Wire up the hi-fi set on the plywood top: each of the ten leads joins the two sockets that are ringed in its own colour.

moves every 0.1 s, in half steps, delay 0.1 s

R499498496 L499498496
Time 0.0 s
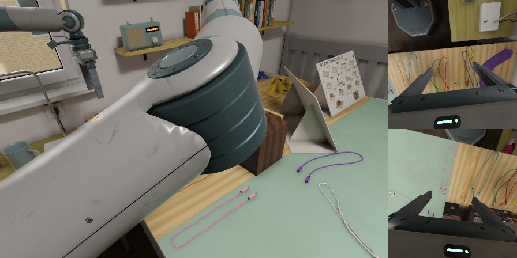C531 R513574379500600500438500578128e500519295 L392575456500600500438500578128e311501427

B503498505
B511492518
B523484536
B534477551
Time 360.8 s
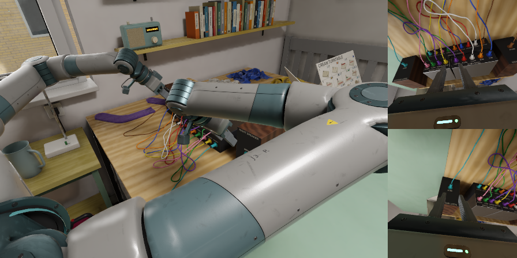C531 R523599391545578543431500573040e557538308 L472593457552579532446501584040e352546444

R557478380495496503500e533502348 L412492472497466509500
R556478383495496503500e526504341 L439494481497476507500
R552480391496496505500 L461496488497484507500
R546482404497496502500 L478498493
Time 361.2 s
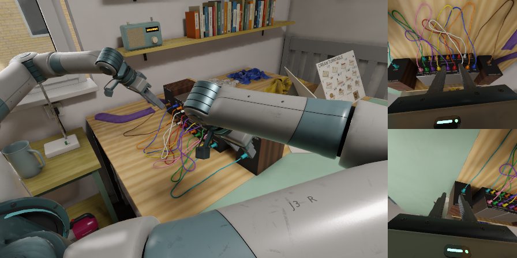C531 R532595371542580543429500570040e564539282 L456592452541581541430500571040e345542443

R534486425497496502500 L488498496499496503500
R522490447 L493498497
R512492468
R507494481
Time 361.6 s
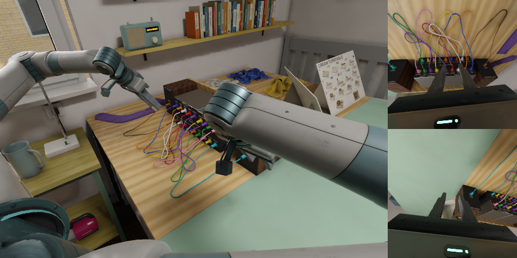C531 R539593357540581543427500568040e564541261 L453592451538582542427499569040e344542442

hold
hold
hold
hold
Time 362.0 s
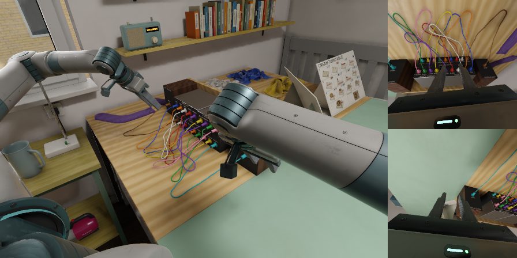C531 R540592355540582542427500569040e564542258 L453592451538582542427499569040e344541442

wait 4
R496496498
R495496496
hold
hold
hold
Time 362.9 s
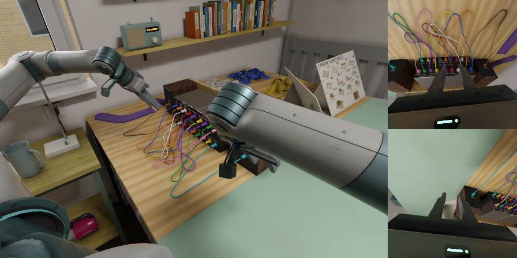C531 R540592354540582542427500569040e564542258 L453592451538582542427499569040e345541442

R503496515502496503466 L515504490500500500482
R506496534503492505500 L534510479
R513496566508486509500 L564520462500504500500
R520496590511482512500e503508519 L588526451e597502508
R524494611514478514500e505508526 L605534442500506500500e618506503
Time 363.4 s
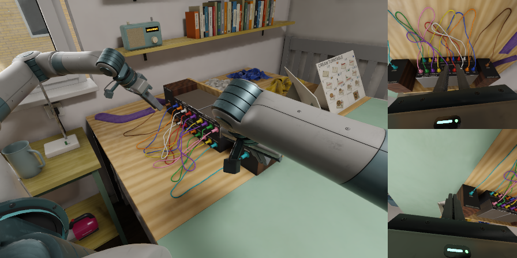C531 R541592359536582545425497566002e564543259 L458593449539582542427499569022e350542443

R526492622517474518500e505510533 L614534436501506497500e629512495
R525492628518472517500e505514540 L616536432501508497500e627518492
R526490629518472517500 L616536432501508497500e631520484
R526490629518472517500 L617536434499508498500e630520478
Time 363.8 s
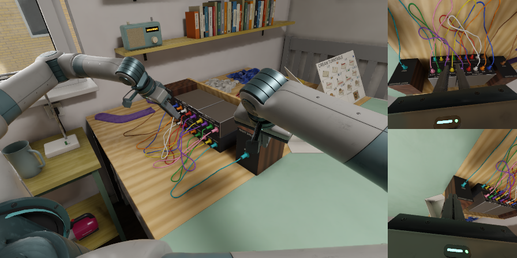C531 R545591376523581554418486556002e565544264 L474598440540582541430499571022e371543443

R525488630519474518500 L617536434499506498500
R525490630519472518500 L617534434499506498500
R523492629519474518500 L617534434501508497500
R518508618516478513500 L617534434501508497500e619526454
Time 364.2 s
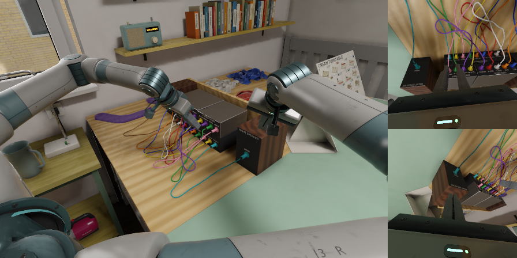C531 R550590398505577564413473540002e565547274 L494605429541582539432499574022e392546439

R510524601511486509500 L617534434501508497500e619528447
R500540572508492504500 L616534432501506497500e613524442
R496546544e495524539 L613534434501506497500
R493542519e498522518 L603532438501506497500
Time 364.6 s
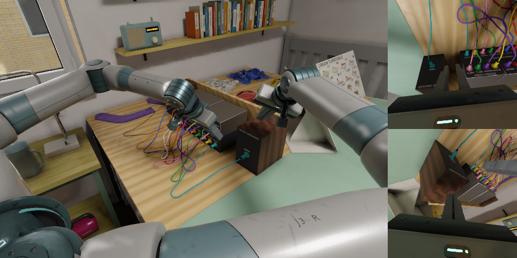C531 R553593417491572569411463527002e565551287 L515611418543582537435500576022e412551430

R496530505 L588524448500506500500
R496524501 L564518462
R496522501 L539512476
R497522499 L521504488501502497500
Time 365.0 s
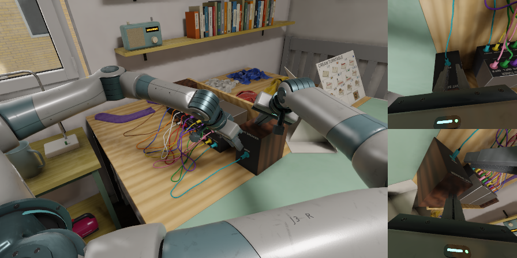C531 R553600421490571570411462526002e565554289 L534617407544582535438500579022e427554420

R496528501 L511502495
R496536501
R496542501
R496544501
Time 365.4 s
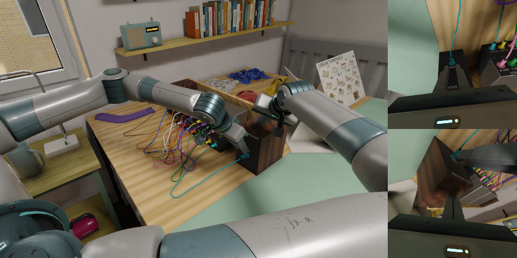C531 R553600421491569572411462525001e565555288 L537618405545582535439500579022e430555418

hold
hold
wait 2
L501500502
L501502504
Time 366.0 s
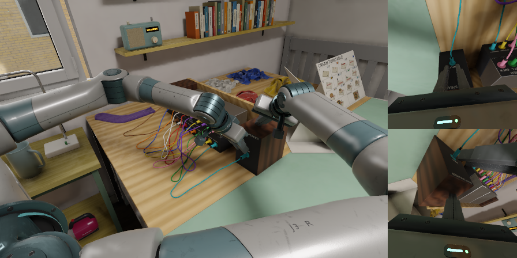C531 R553600421491568573411462525000e565556288 L537618405546582535439500579022e430556418

hold
hold
L501500504
hold
hold
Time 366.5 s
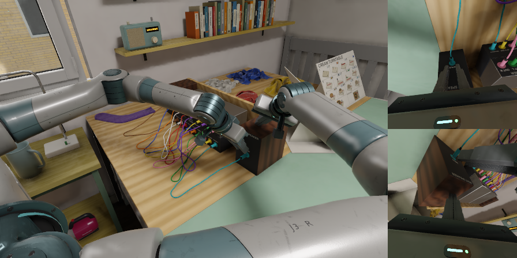C531 R553600421491568573411462525000e565556288 L537618405546582535439500579022e430556418

L497516499
L497532499
L498542501498502501500
L503538505
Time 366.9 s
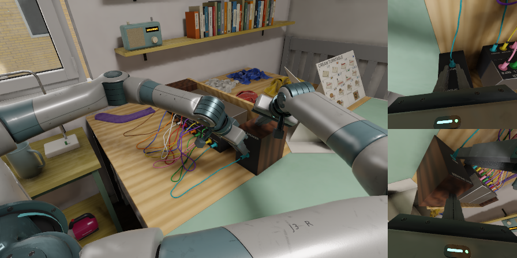C531 R553600421491568573411462525000e565556288 L537620405546582535439500579022e430557418

L507534510
L509530511
hold
L505510504
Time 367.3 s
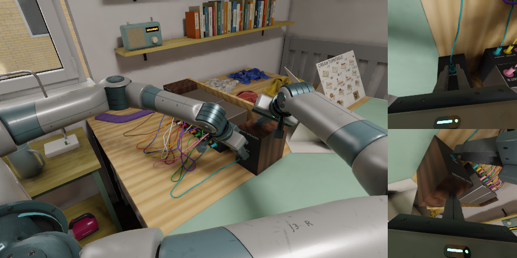C531 R553600421491568573411462525000e565556288 L538627406546582534439500580022e430562418

hold
L499502503500500500478
hold
hold
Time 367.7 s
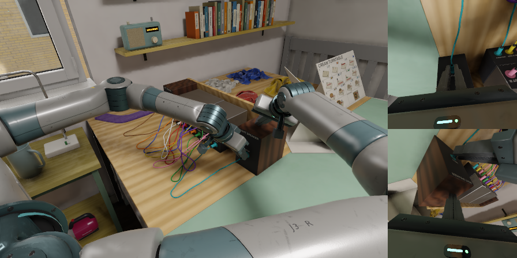C531 R553600421491568573411462525000e565556288 L538628406546582534440500580012e431563418

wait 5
L503500505
L508500509
L513500513
L516500516
L513500513
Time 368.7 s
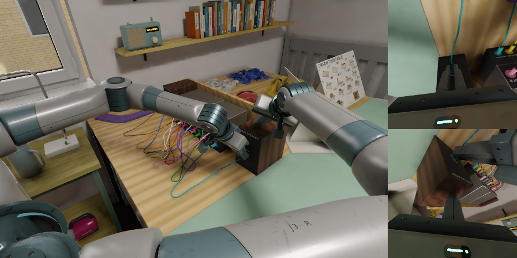C531 R553600421491568573411462525000e565556288 L539628407545583534440500580012e431563417

hold
L503500505
L497500499
hold
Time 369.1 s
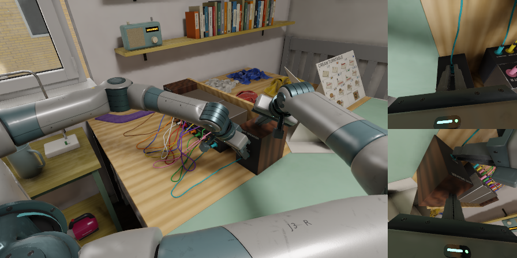C531 R554600422491568573411462525001e565556288 L540628407544583534439500579012e432563417

L497500499
L497500499
hold
hold
L495500496
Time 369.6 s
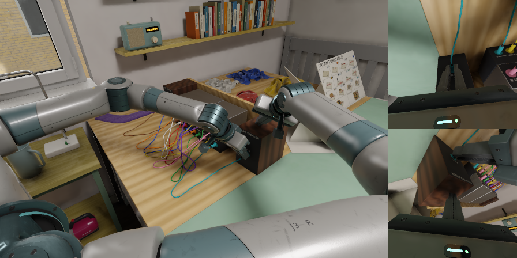C531 R554600422491568573411462525000e565556288 L539628407546582535439500580012e431563417

L492500496e498496501
Le498496501
hold
hold
hold
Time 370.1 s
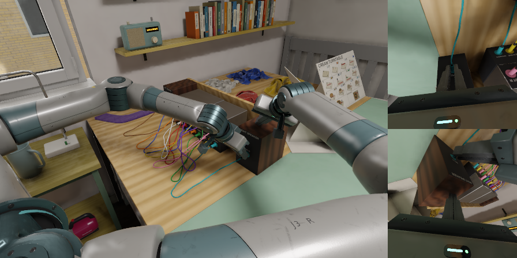C531 R554600422491568573411462525000e565555288 L539628407546582535440500580012e431562418

hold
L502500503
L508500509
L510500508
hold
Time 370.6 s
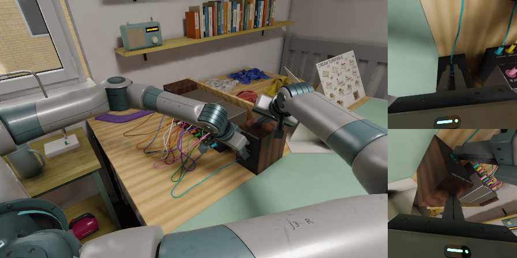C531 R554600422492568573411462525001e565556288 L539628407545582534440500580012e431562417

L503500505
L499500503
hold
hold
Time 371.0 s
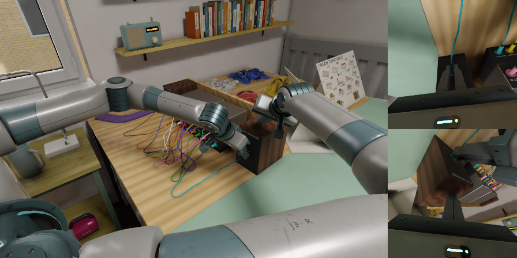C531 R554600422492568573411462525000e565556288 L539628407545582534439500580012e431562417

hold
L500500500500500500510
hold
hold
L499500503
